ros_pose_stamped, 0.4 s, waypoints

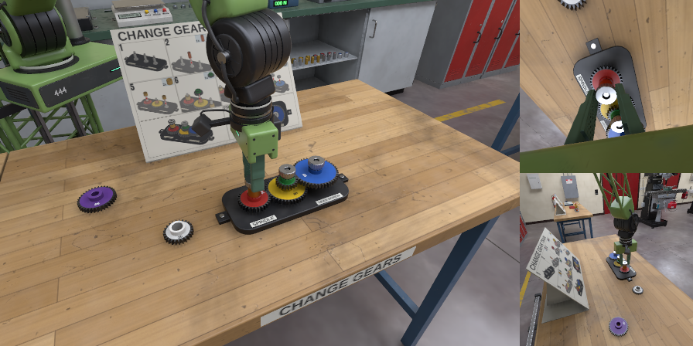R 834 -155 914, 0 0 -100, -72 69 0, 30. Base. Camera 1048 -540 1279, -37 70 -61, 89 45 -2
pose: {position: {x: 0.8338, y: -0.1552, z: 0.9139}, orientation: {x: -0.394, y: 0.919, z: 0.000, w: 0.000}}
gripper: {position: 0.0298}
base: {forward: 0.0000, left: 0.0000, turn_left: 0.000}

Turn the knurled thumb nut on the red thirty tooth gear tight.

pose: {position: {x: 0.8338, y: -0.1550, z: 0.9142}, orientation: {x: -0.316, y: 0.949, z: 0.000, w: 0.000}}
gripper: {position: 0.0003}
base: {forward: 0.0001, left: 0.0000, turn_left: 0.000}
